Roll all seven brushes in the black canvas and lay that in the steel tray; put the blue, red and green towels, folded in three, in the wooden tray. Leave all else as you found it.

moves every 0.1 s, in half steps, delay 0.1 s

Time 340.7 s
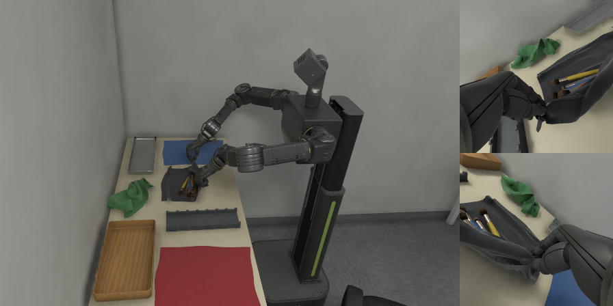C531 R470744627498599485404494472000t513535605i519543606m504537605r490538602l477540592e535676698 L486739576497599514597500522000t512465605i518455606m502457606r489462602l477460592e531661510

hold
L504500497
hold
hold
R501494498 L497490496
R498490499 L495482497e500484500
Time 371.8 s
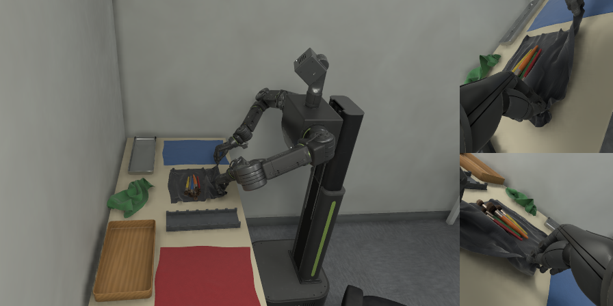C531 R505748634478595477406473479000t511545603i518539604m502544608r489538602l477540592e567686713 L512756586507600505592495461000t513462604i518458605m506460604r490462603l477460592e534677507

R531528501502500496500 L517512489500512500500
R529528501503500495500 L515514488499512502500
R529526501503498495500 L517514489499512502500
R526526502501500494500 L515514488499512502500
R526524502501500494500 L516512490500510500500
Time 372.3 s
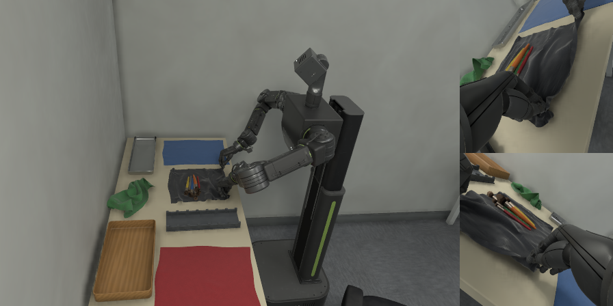C531 R512754635481596478405476478000t511545603i518539604m502544608r489538602l477540592e570688713 L515759583507600503588495452000t513462604i518458605m506460604r490462603l477460592e536678504

R524522501 L514512491498510499500
R516514499 L510508494
R509506500501500498500
hold
R503500499
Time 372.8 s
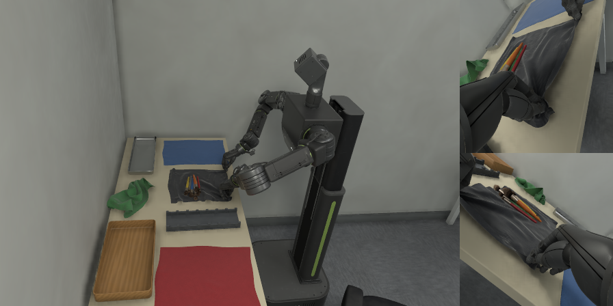C531 R516759635484596478405479478000t511545603i518539604m502544608r489538602l477540592e571689713 L518761582508600502585494447000t513462604i518458605m506461604r490462603l477460592e536679503

hold
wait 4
R506498501t505523487
R512496502501500498500t504513494i499493497m501494496r499507502l498506502
R516496504502500496500t502485503i501515503m500516500r498523503l496521503
R519496503501500494500t501463503i500537502m500531498r498534501l499535499
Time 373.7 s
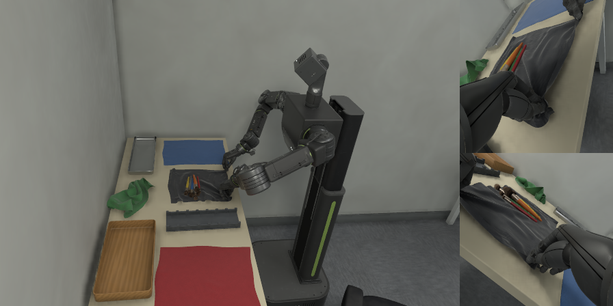C531 R517759635484596479405480478000t511545603i519539604m502544608r489540603l476541592e571689714 L518761582508600502585494447000t513462604i518458605m506461604r490462603l477460592e536679503

R520496506501500494500t501455502i500535501m501533497r501528499l502529497
R520496506501500494500t501464499i498523499m502521497r502515498l503518496
R520494506501500494500t500483498i498510498r502510498l502508497
R519492508503500495500t500494499l501504498
R516490508503500495500t500499500
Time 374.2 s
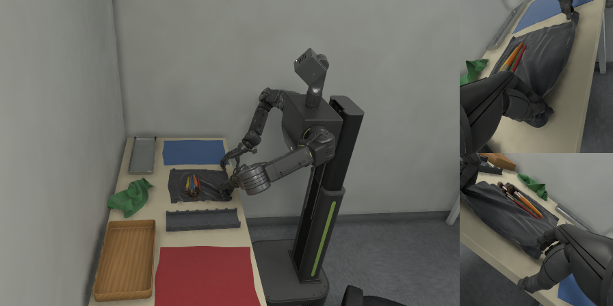C531 R521758637489597480404484478063t513501604i518576606m503579605r489575603l476578591e572685715 L518761582508600502585494447000t513462604i518458605m506461604r490462603l477460592e536679503

R514488507501500494500r500501499
R511482510501500494500
R508474511l500503499
R505468512
R503466511501500498500
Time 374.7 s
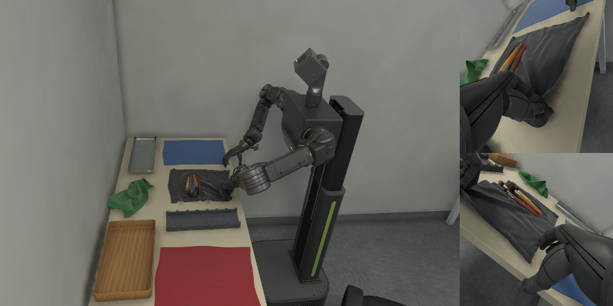C531 R523755639493598481403489478066t513500604i517578606m504579605r489579602l477578591e572680716 L518761582508600502585494447000t513462604i518458605m506461604r490462603l477460592e536679503

R503474508
hold
hold
hold
R488494498t500503500i500498500m500497500r500497500l500498501 L506500497t503473485i497518491m498506497
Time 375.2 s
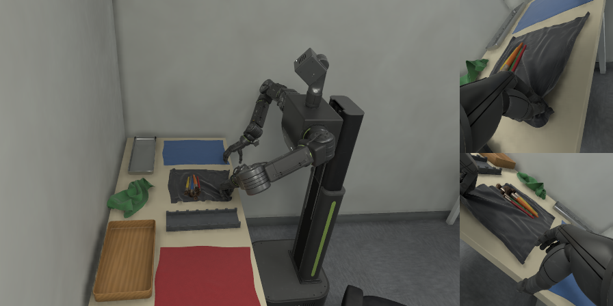C531 R524750641494598481403490478066t513500604i517578606m504579605r489579602l477580590e572675718 L518761582508600502585494447000t513462604i518458605m506461604r490462603l477460592e536679503

R471488499t500509500i500493500m500491500r500491500l500492502 L511502492t502486493i499507497m498498500r499492501l498493501
R445478498500502500500t500512500i500489500m500488500r500487500l500489502 L515504490t501512500i501487501m498483502r498480502l497479502
R424472499500504500500t500512500i500489500m500488500r500488500l500489501 L516504490t501531502i499472501m499470503r499469500l499472501
R403472495499506502500t500511500i500489500m500489500r500490500l500490500 L517504489t500533502i499472500m500475502r500478499l502475498
R392476491499506502500t500503500i500499500m500499500r500496500l500496500 L517506489i498473498m500481500r502485498
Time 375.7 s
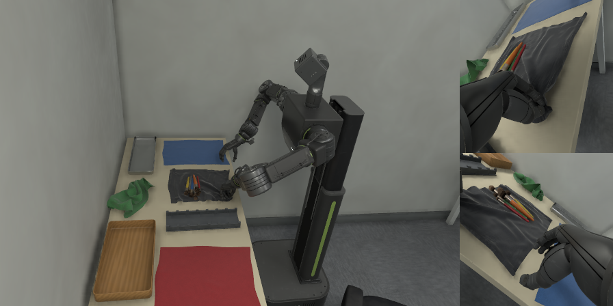C531 R515747641494598481403490479044t513511605i517568606m504567605r489566602l477569592e570676717 L519761581507600502585495447009t513470604i519450606m503448605r488444604l474441594e537679501

R386484485t501512498i500494499m500497500r500497500l500496500 L515506488500500500500i498482496m500483498r501492498l502494498e506504492
R384494480501504503500t500502500i500496500m500497500r500498500e445558462 L515506490i498488497m500485499r501496499e504500493
R383500477501504503500t500504499i500496499m500498499 L513504489i500497500m500487500r500498500
R384504475500504504500t501513497i500491498m500495499 L513502489i501505502
R385506474t500502500i500498500m500499500 L512498490i501508502m500495501
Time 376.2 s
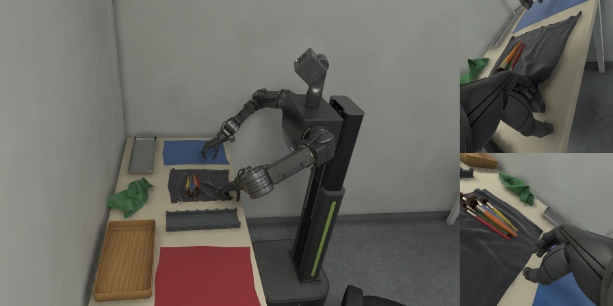C531 R490745638493598481402489482027t513520604i517560605m504561605r490560602l477562592e559687710 L522761579507600502585495447058t512493605i516420603m504425603r490428602l477427592e539679499

R385506474500504504500t500507499i500496500m500497500 L513494493m499498502
R384506475t499492502i500505501m500501501 L510486494m499501502
R386506476500504504500 L510478494m499504502
R395504476 L507470495m500506500
R407506479501504503500i500501500e439510436 L506466497m500506500
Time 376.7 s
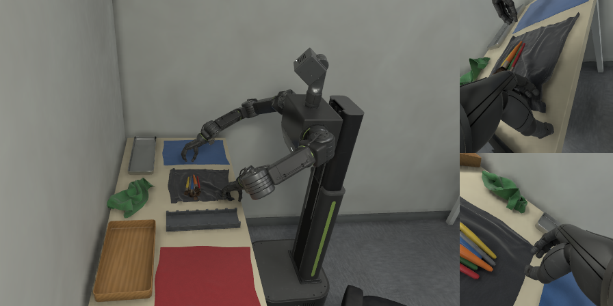C531 R464746632491598480402488484024t513522604i517558605m504559605r490560602l477562592e545697697 L524759577507600502585495447056t512494605i517428605m503422606r490427602l477427592e540678497

R427504484 L504464497
R449502489t500499500 L505466498m500502500
R473502495501502503500
L503488499
hold
